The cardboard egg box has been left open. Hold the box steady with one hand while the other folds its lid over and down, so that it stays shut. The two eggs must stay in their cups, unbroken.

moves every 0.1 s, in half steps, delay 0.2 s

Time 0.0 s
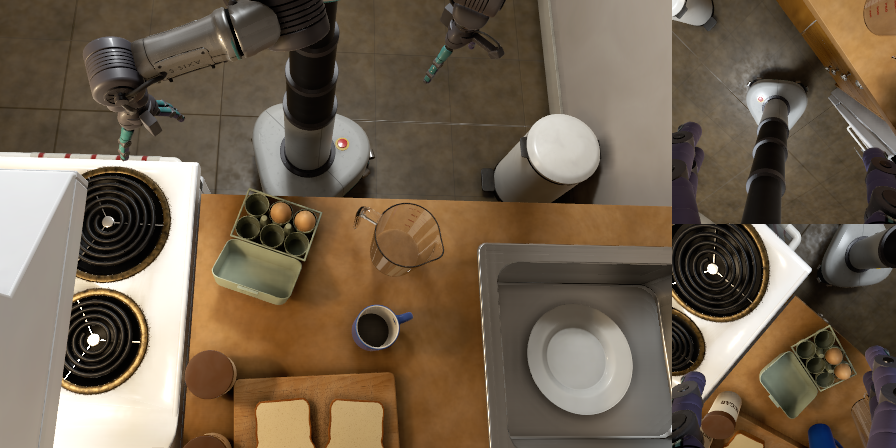C574 R442693338500600500572500569083t500450596i508549597m492549597e493647359 L557694373500600500428500431084t500550596i508451597m492451597e575655426

hold
R500498498496496499500 L496500499496502499500t500499500i500501500m500501500
R502496492492492500500 L489500493492508500500
R503492486484486500500 L482500490485514501500t500498501i500502501m500502501
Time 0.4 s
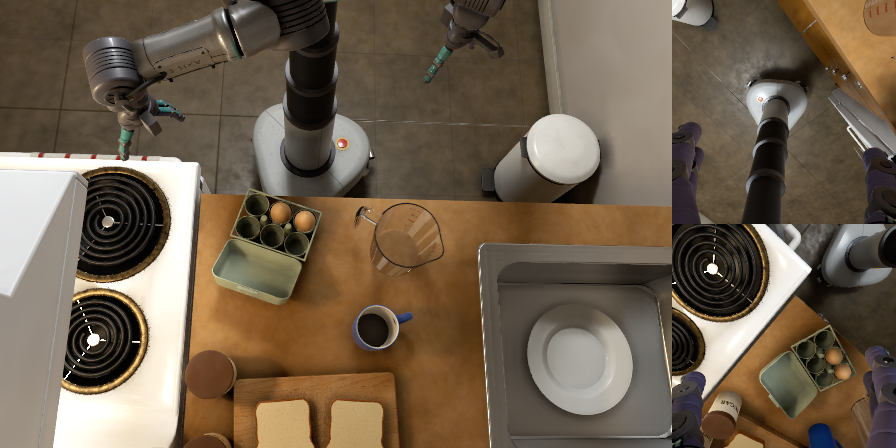C574 R442693338500600499571501570083t500450596i508549597m492549597e493646360 L556694373500600499428499431084t500550596i508451597m492451597e575654426

R504490482478480499500 L477500484478518499500t500491503i500507502m500507502
R503490480473478500500 L473500483476520498500t500498500i500501500m500501500
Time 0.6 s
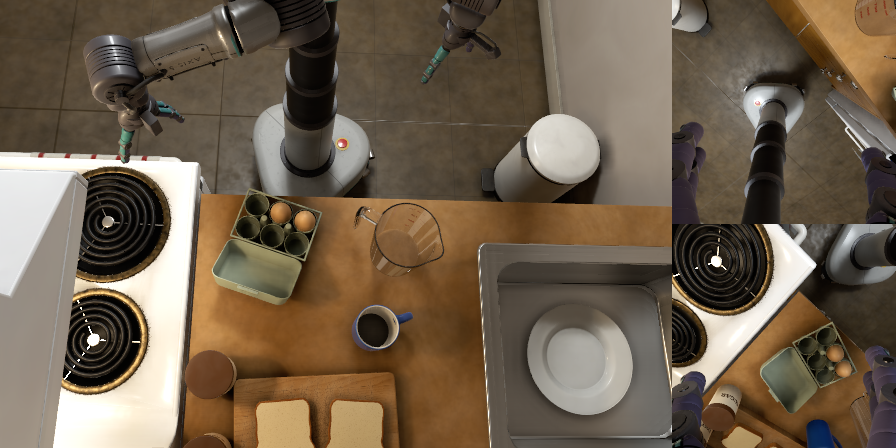C574 R443693336500600493568505573083t500450596i508549597m492549597e493645361 L554695372500600494424496435084t500549596i508452597m492452597e575654426

R503490478473478500500 L472502481476520498500t500491502i500507502m500507502
R506490477473476500500 L472502481473520500500t500503498i500498499m500498499
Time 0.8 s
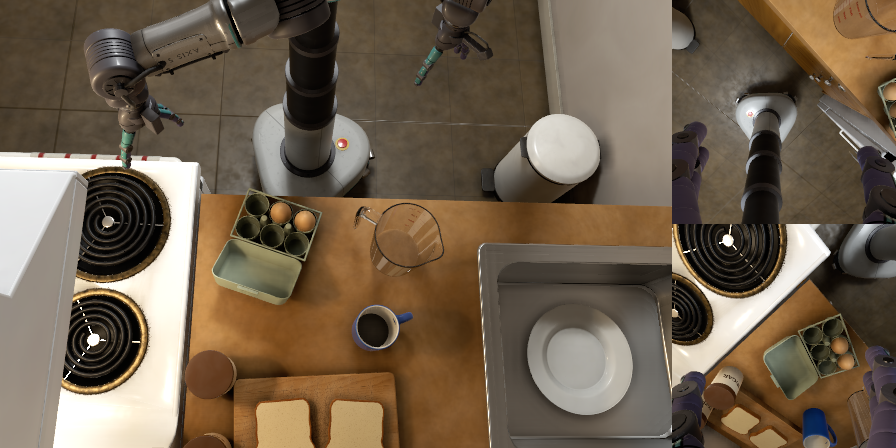C574 R443691334502599483561512578083t500450596i508549597m492549597e493643363 L551695369500599484419491442078t500544598i508455598m492455598e575654426

R506490477473476500500 L474500481473520500500t500499500i500501500m500501500
R505488479473478500500 L474500481475520500500t500488501i500509501m500509501
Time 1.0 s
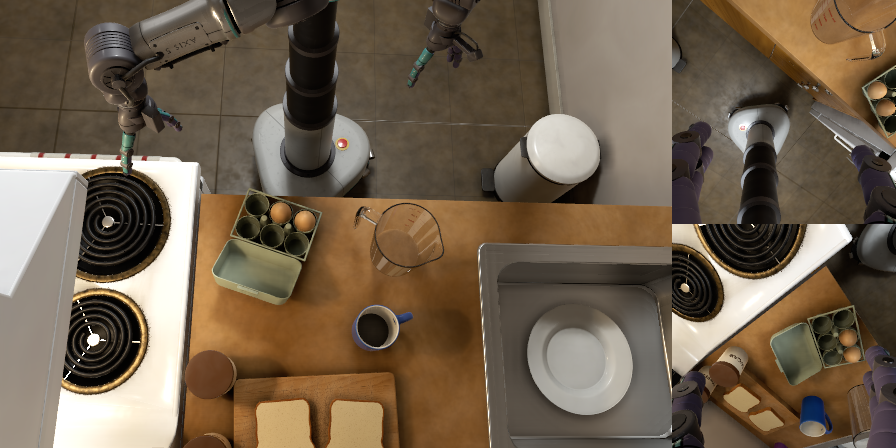C574 R444690331504596473554520582083t500450596i508549597m492549597e492641365 L548695367498597474415485450075t500542598i508457598m492457598e576654427

R503488478474478498500 L472502481476520498500t500501499i500499499m500499499
R504490476474476498500 L472502481474520498500t500501498i500500498m500500498
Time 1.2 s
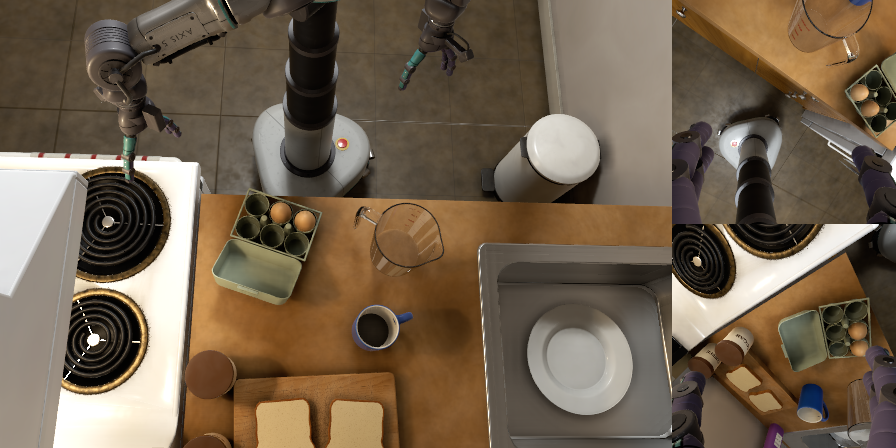C574 R444689328506593464547529584083t500450596i508549597m492549597e491639367 L545695365496594466411481458073t500542598i508457598m492457598e576654427

R504492476473476500500 L474502481473522500500t500497500i500502500m500502500
R503490478473478500500 L474502481475522500500t500483500i500513501m500513501
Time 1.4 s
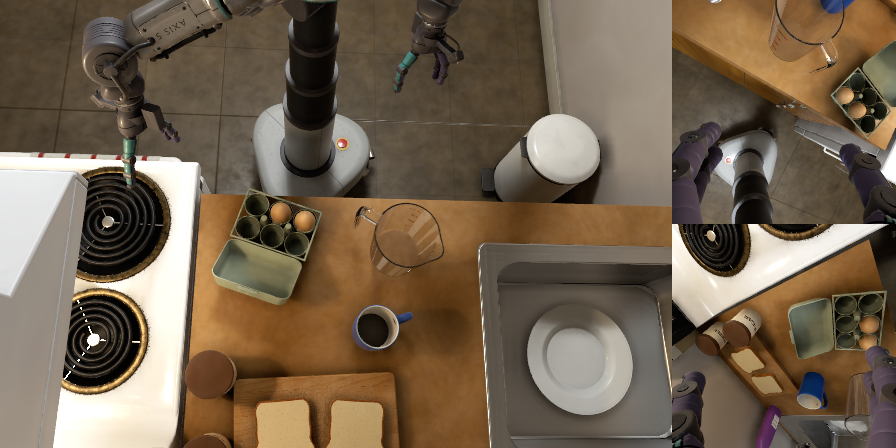C574 R445688325511589456539537584083t500450596i508549597m492549597e488637369 L542695362494590457408478467072t500541597i508458598m492458598e576654427

R505490479473478500500 L474502481476520498500t500501499i500500499m500500499
R504490476473476500500 L474502481476520498500t500503499i500498499m500498499
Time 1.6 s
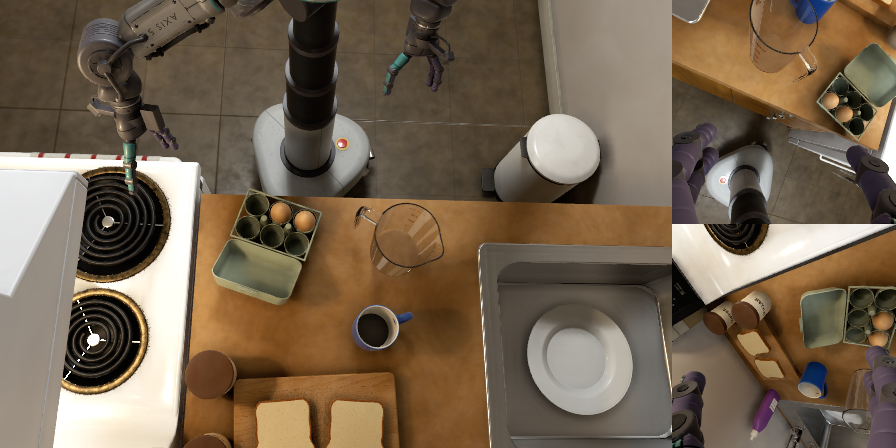C574 R445687323515584448532546583083t500450596i508549597m492549597e485635371 L539695360490585449406475477063t500536598i508462598m492462598e577655427

R504490476474476498500e476498496 L474502481473520500500t500509498
R504490476474476498500e485506486 L474502481473520500500t500502499i500500499m500500499
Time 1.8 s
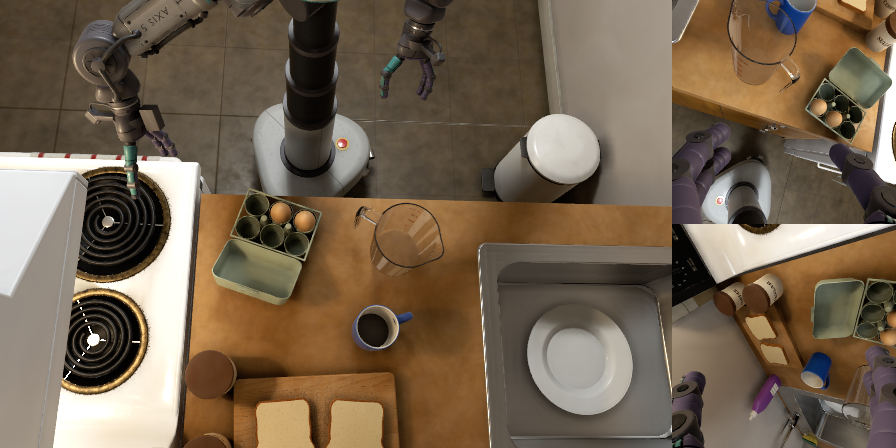C574 R446686320520578441524554580083t500450596i508549597m492549597e482634372 L536696358486580442404474487063t500536597i508462598m492462598e577656426

R504490476473476500500e483508486 L474504479476520498500t500493500i500506500m500506500
R504492476473478500500e481508485 L474504479476520498500t500499500i500502500m500502500
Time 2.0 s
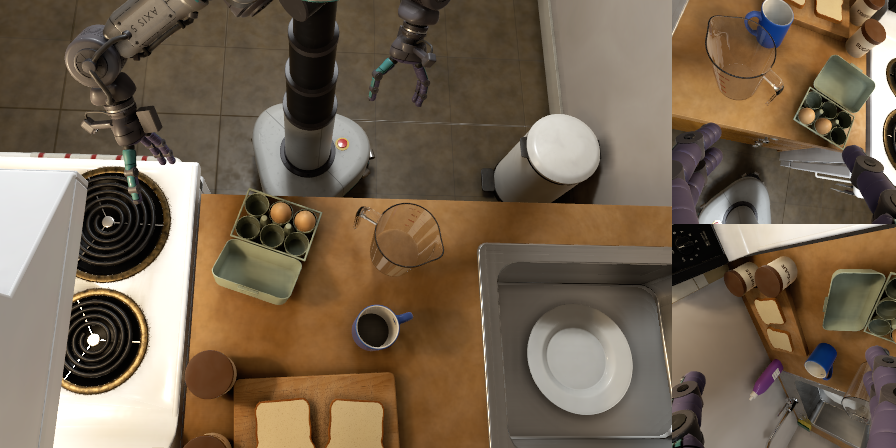C574 R446685317527572436517562577083t500450596i508549597m492549597e480634371 L533696356481574435404473498068t500539596i508461597m492461597e577657425

R503492478473478500500e481510483 L474502481475520500500
R503490478473476500500e480512479 L472502481475520500500t500501500i500501500m500501500
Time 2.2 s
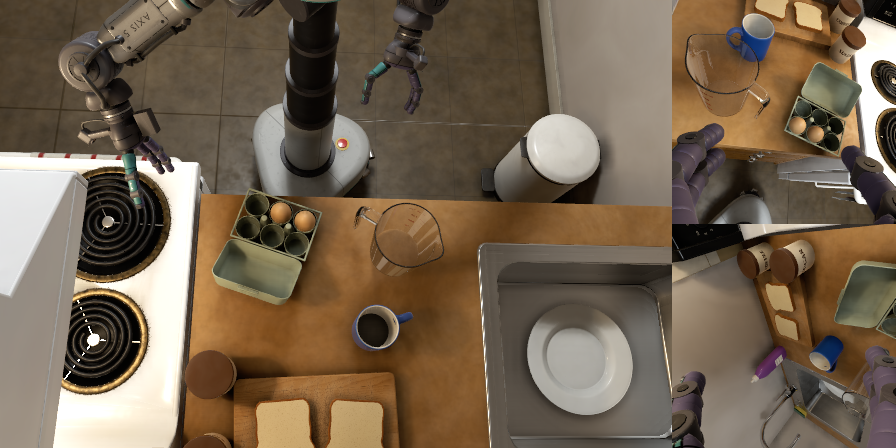C574 R447684314532565431511570571083t500450596i508549597m492549597e478635369 L530696353477568430404474508060t500535597i508464597m492464597e576658424

R504490476473476500500e478514478 L474502479474520498500t500494500i500505500m500505500
R504490476474478498500e476512482 L474502479474522498500t500500499i500500499m500500499
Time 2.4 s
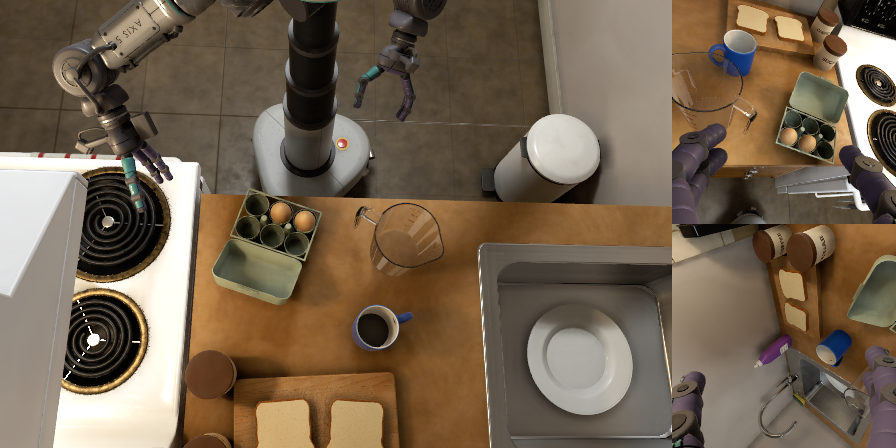C574 R447682312539558428504577564083t500450596i508549597m492549597e476637367 L527696351471561426405475517063t500537596i508463597m492463597e576660423

R504490476474478498500e473514483 L474502481476522498500t500498500i500502500m500502500
R504490476473476500500e471514485 L474502481475520500500t500490500i500508500m500508500
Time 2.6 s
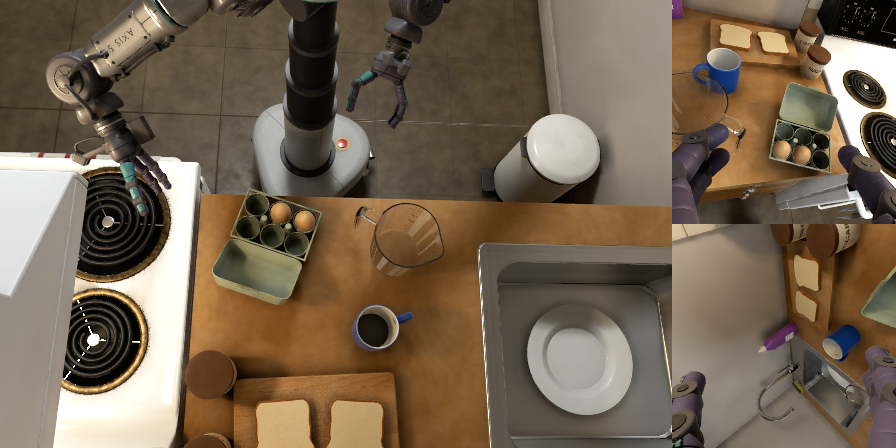C574 R448681309546550426500583556083t500450596i508549597m492549597e473638365 L524696349465553423406479528057t500534596i508466597m492466597e576663421

R504492476473476500500e471516483 L474502479475520500500t500501500i500501500m500501500
R504492476474478498500e471518483 L474502479474520498500t500500499i500501500m500501500
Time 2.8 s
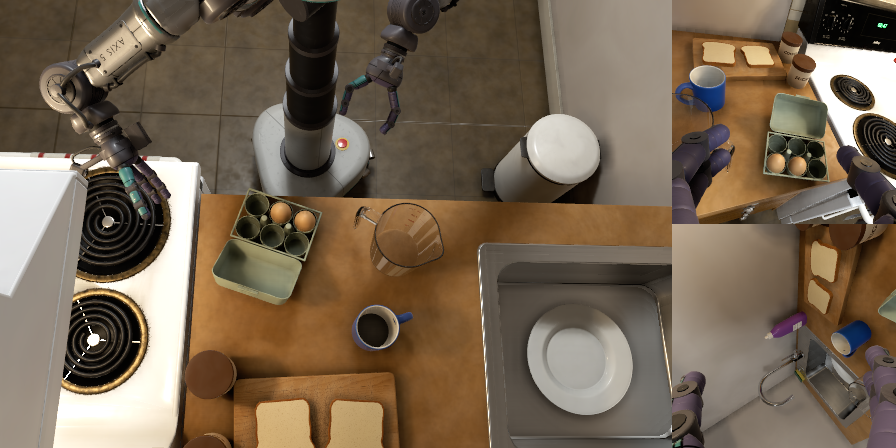C574 R448680306553542426495588547083t500450596i508549597m492549597e470640363 L521697346459546421409482537055t500533596i508467597m492467597e576667419

R504490476474478498500 L474502479474520498500t500505500i500499500m500499500
R504490476473476500500 L474502479475520500500t500501500
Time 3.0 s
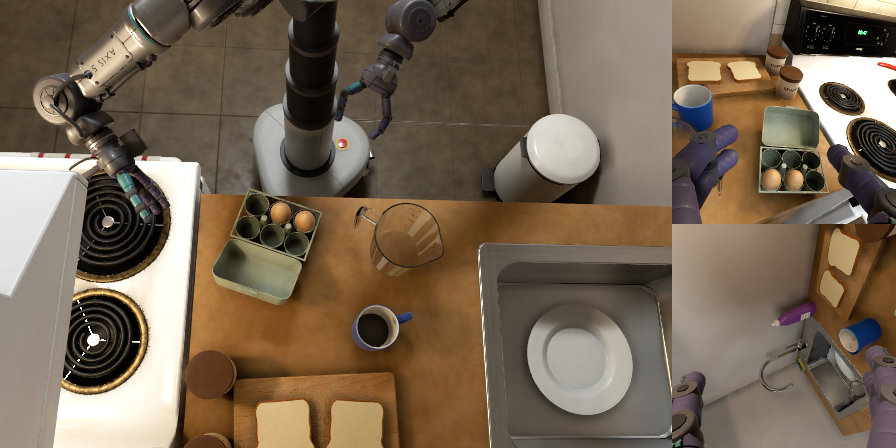C574 R449679303559535427492592537083t500450596i508549597m492549597e467642361 L517697344453538421412487546053t500532596i508469597m492469597e576671417

R504490476473476500500 L472502481475520500500t500494500i500505500m500505500
R503492478478480499500 L477502482478518499500t500497500i500501500m500501500
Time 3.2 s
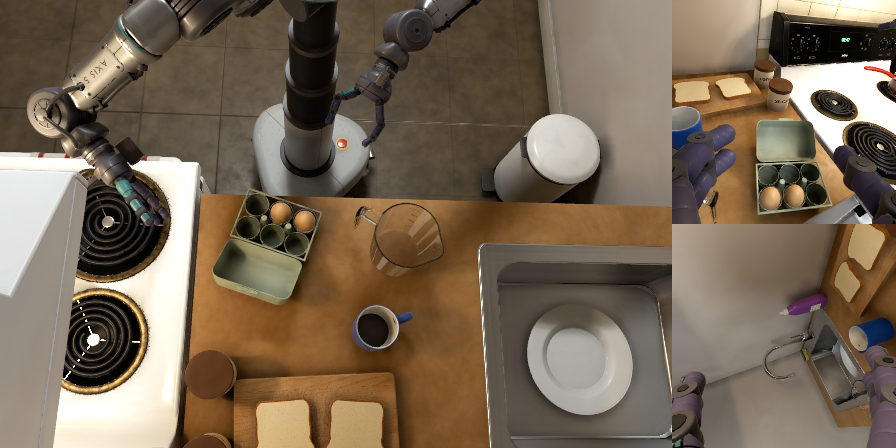C574 R449678301566527430489596526083t500450596i508549597m492549597e463644360 L514697342447531421416492554055t500534596i508468597m492468597e575676416

R502494484482486500500 L483502486484514498500t500493500i500504500m500504500
R500496492490492500500 L490500491490508500500t500501500i500499500m500499500
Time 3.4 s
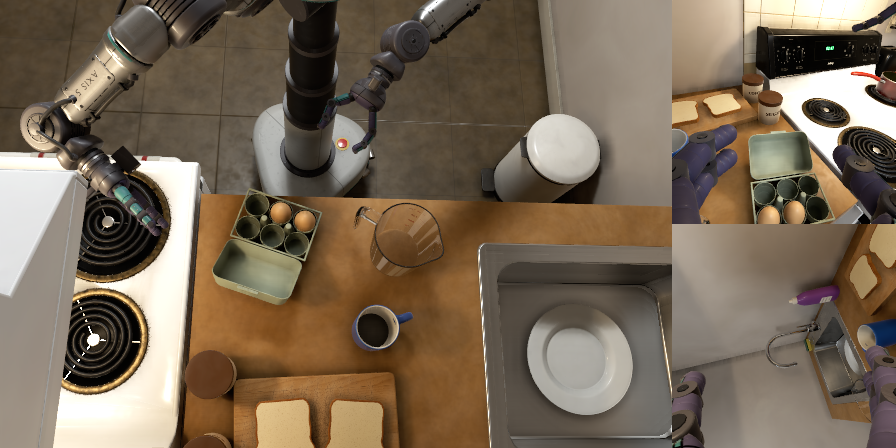C574 R450677298572521433487598517083t500450596i508549597m492549597e460646358 L512697340441524423420497560049t500530596i508471597m492471597e574680414

R500498498496496499500
hold
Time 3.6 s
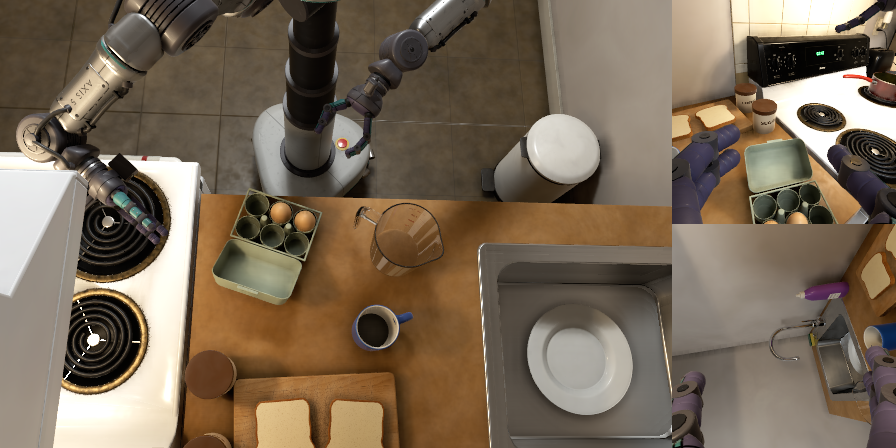C574 R450677297574518435487598512083t500450596i508549597m492549597e458648358 L510697338439521424422500563046t500529596i508471597m492471597e572681413

hold
hold
